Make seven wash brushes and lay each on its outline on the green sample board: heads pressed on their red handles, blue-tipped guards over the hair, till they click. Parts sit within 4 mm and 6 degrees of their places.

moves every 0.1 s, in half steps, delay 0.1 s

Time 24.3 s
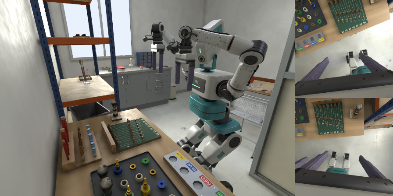C520 R515544504500600500475500597128e555508560 L547556445500600500475500597128e611511414

hold
R500496500 L500496500
R500488500e500488500 L500488500e500488500
R500478500e500474503 L500476500e500474500
R500466500e500462503 L500466500e501464499
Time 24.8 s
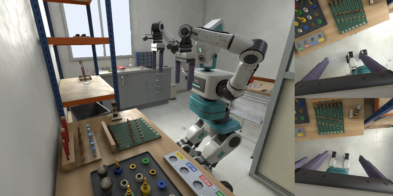C520 R515542504500600500475500597128e555507559 L546554445500600500475500597128e611510415

R500456500e500460497 L500458500e500458500
R500448500e500460492 L500448500e500456503
R500450500e499462493 L500450500e498458504
R500456500e500462497 L500456500e499460501
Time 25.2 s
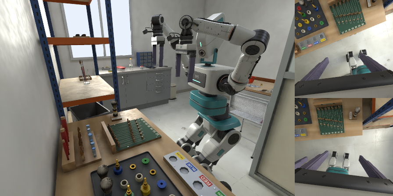C520 R515532504500600500475500597128e555498559 L546544445500600500475500597128e611501415

R500464500e500460503 L500462500e500462500
R500462500e500460503 L500462500e500460500
R500458500e500460500 L500460500e500460500
R500462500e500460500 L500462500e500460500
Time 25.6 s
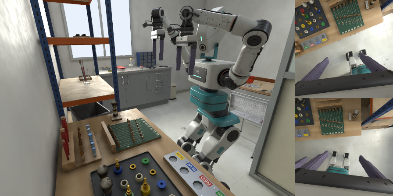C520 R515523504500600500475500597128e555490558 L547535445500600500475500597128e611493415

R500462500e500460500 L500462500e500462500
R499460501e500460500 L500460500e500460500
R500458500e500460500 L500460500e500460500
R500460500e500460500 L500460500e500460500
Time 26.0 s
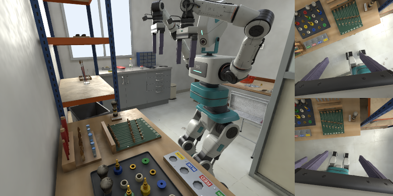C520 R515514504500600500475500597128e555481558 L547526445500600500475500597128e611484415

R500464500e499460501 L500462500e500460500
R500464500e500460503 L500462500e500462500
R500462500e500460500 L500462500e500462500
R500460500e500460500 L500462500e499462499
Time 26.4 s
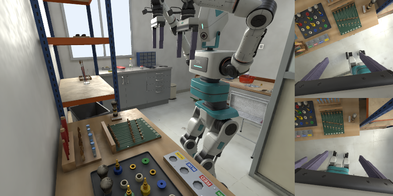C520 R515506504500600500475500597128e555472558 L547517445500600500475500597128e611475415

R500464500e500458503 L500466500e500462497
R500474500e500456508 L500474500e502462496
R500484500e500472508 L500484500e503476497
Re500490503
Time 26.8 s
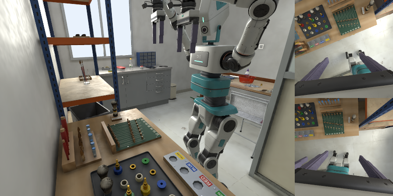C520 R515499504500600500475500597128e555463559 L547510446500600500475500597128e611467415

hold
hold
hold
hold
B500500503
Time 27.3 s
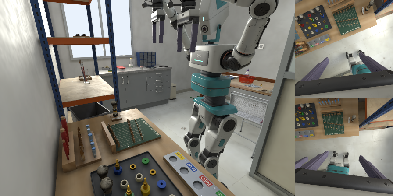C520 R515498504500600500475500597128e555462560 L547510445500600500475500597128e611466414

B500500511
B500500520
B500500529
R500500497 B500500537
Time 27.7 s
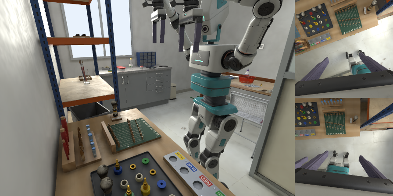C520 R516498499500600500471500596128e554462558 L550510442500600500471500596128e615466414

L501500499 B500500546
B500500553
B500500559
L501498499 B500500565
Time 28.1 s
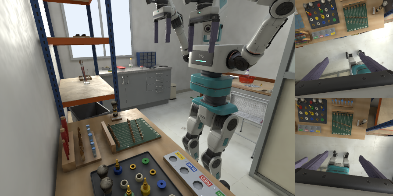C520 R521499484500600500457500590128e550462547 L563510432500600500457500591128e630466414

B500500570
R501500499 B500500574
B500500577
B500500579
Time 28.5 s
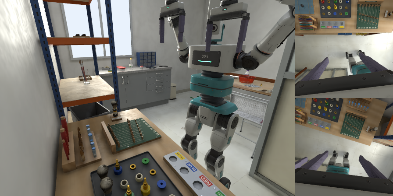C520 R532499462500600500439500579128e547462531 L584510421500600500439500579128e653466418

B500500580
R500498500 B500500581
B500500580
B500500577
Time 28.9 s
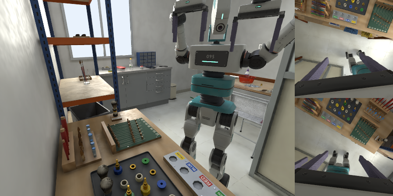C520 R551498442500600500421500562128e548462512 L611510415500600500421500562128e678466428

B500500574
B500500570
B500500565
B500500559
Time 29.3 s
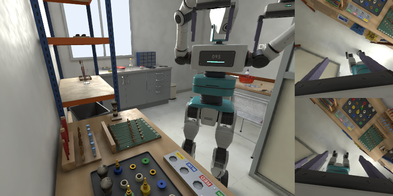C520 R571498427500600500409500543128e553462495 L636510415500600500410500543128e699466443

R499500501 B500500553
B500500546
B500500538
B500500529
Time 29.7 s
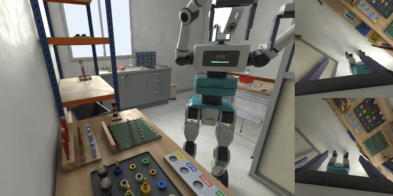C520 R586498421500600500404500528128e558462484 L653510418500600500404500528128e711466457

L497500500 B500500521
R497500500 B500500512
B502500504
B508500500
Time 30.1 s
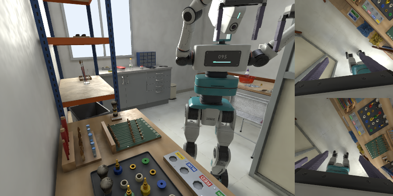C520 R592498419500600500403500523128e561462480 L658510420500600500403500523128e715466463

B519500499
R499502496 L499502496 B531500499
B541500500
B549500500
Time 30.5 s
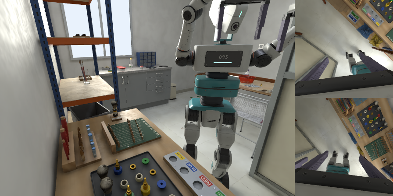C520 R589498410500600500403500523128e559462473 L656510410500600500403500523128e714466455

B556500500
B561500500
B564500500
B565500500
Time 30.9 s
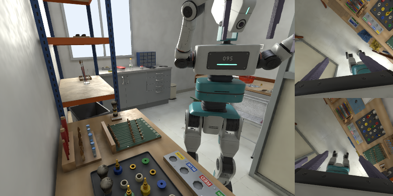C520 R584498385500600500403500523128e553462449 L650510386500600500403500523128e708466432

B564500500
B561500499
B556500499
B549500500
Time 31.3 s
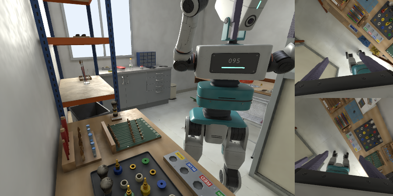C520 R577498357500600500403500523128e547462422 L643510358500600500403500523128e701466404

B540500500
B531500500
B520500500
B509500500
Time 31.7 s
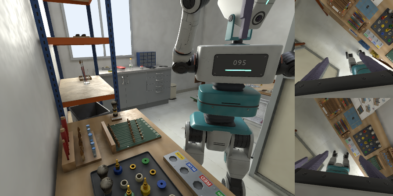C520 R573499341500600500403500523128e543462404 L639510342500600500403500523128e697466386

B501500498
B499500493
B499500488
B500500482
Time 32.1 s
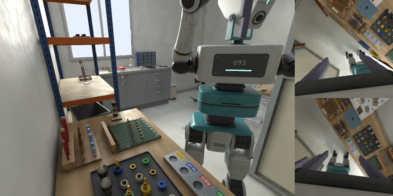C520 R572498341500600500403500524128e542462402 L638510341500600500403500524128e696466383

B501500477
R499500501 B501500471
B501500466
L497500500 B500500461
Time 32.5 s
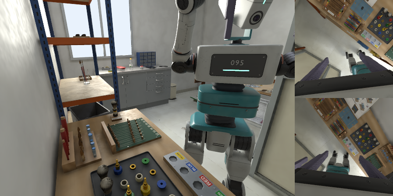C520 R563499344500600500405500532128e539462407 L630510339500600500405500532128e692466377

B500500457
B500500452
R499500501 B500500447
B500500443
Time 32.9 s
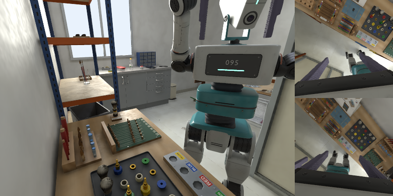C520 R550498351500600500410500545128e534462416 L614510336500600500411500545128e681465366

B500500439
B500500435
B500500432
B500500429
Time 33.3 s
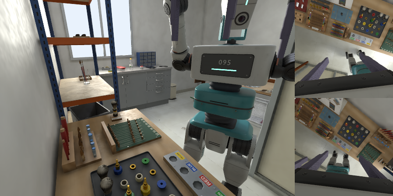C520 R532499363500600500421500561128e529462430 L593510336500600500421500561128e665465353

B500500426
B500500423
L499500501 B500500421
B500500419
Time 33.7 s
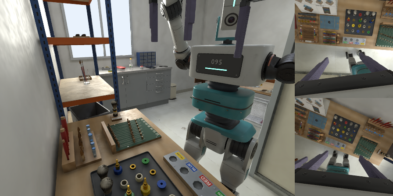C520 R515499382500600500437500577128e528462447 L568510342500600500437500577128e643465342

B500500418
L500500500 B500500417
B500500416
B500500415
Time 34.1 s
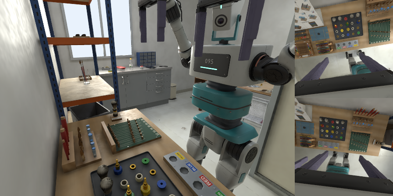C520 R502499406500600500458500591128e530462466 L543510355500600500458500591128e616465336

B500500415
B500500415
B500500416
B500500417
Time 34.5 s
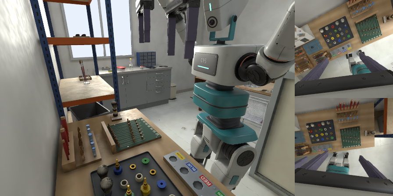C520 R495499435500600500483500599128e538462485 L521510374500600500483500599128e587465337

B500500419
B500500420
B500500422
B500500425
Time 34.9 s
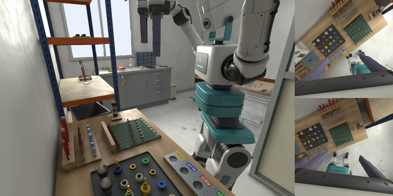C520 R496499462500600500508500600128e550462500 L506510397500600500508500600128e560465345

B500500428
B500500430
B500500433
B500500437
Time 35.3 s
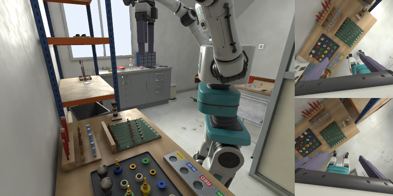C520 R502499486500600500530500595128e564462511 L498510420500600500530500595128e539465358

B500500442
B500500446
B500500450
B500500454
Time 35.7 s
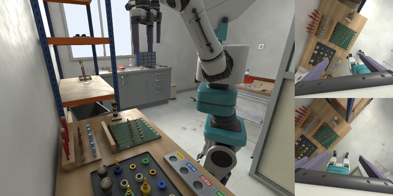C520 R511498503500600500546500589128e576462518 L495510439500600500546500589128e524465371

L499500499 B500500459
B500500464
L500500497 B500500469
B500500474
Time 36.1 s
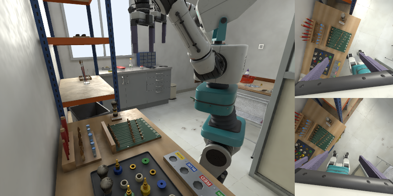C520 R518498514500600500557500582128e586462521 L495510452500600500557500582128e515465382

R499500499 B500500480
B500500485
R499500499 L499500499 B500500491
B500500496
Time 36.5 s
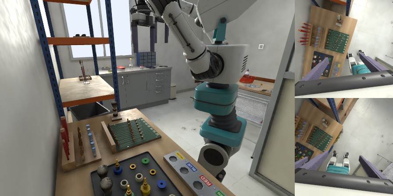C520 R522498519500600500561500579128e591462522 L496510458500600500561500579128e511466388

hold
hold
L486514491501498501460e486516488
L471530480501494504460e473532476
L459542472503490506460e463546468
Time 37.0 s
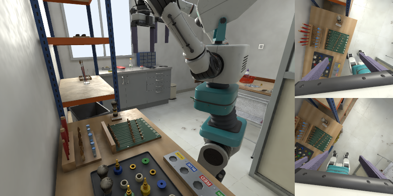C520 R523498519500600500562500579128e591462522 L494511458499600500561500579128e509467387

L452550468502490509460e468548462
L444558462502488509460e478546455
L437564457504486510460e483548451
L434568454502486511462e478562452
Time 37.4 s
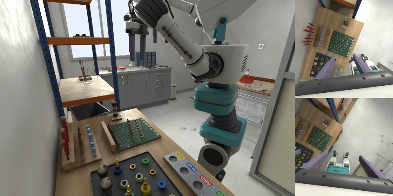C520 R523498519500600500562500579128e591462522 L484522451494600502554502584063e503477379

L433568453502486511500
L431568454504486510500
L433566456504486510500
L434568454502486511500e490564466
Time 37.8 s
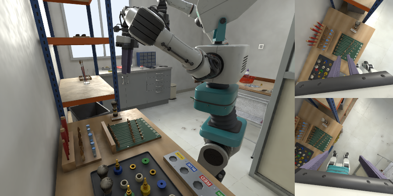C520 R522498519500600500562500579128e591462521 L469537441486599504545503589025e499490368

L434568454502486511500
L433568456502486511500
L433568456504486513500
L433568456504484513500
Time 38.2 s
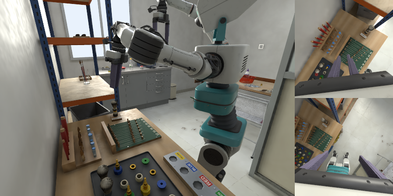C520 R522498519500600500562500579128e591462522 L454552431478597504535504594025e498504361

L434568454502484511500
L433566456502486511500e507546481
L433568456505486512500
L433568453505486512500
